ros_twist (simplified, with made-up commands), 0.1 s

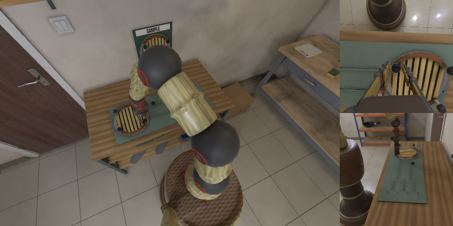R 525 137 74, 1 0 -100, -5 100 0, 36. Camera 39 166 938, 46 -21 -86, -41 -91 0

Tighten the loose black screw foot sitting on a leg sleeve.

twist: {linear: {x: 0.000, y: 0.000, z: 0.000}, angular: {x: 0.00, y: 0.00, z: 0.00}}
gripper: {position: 0.021}
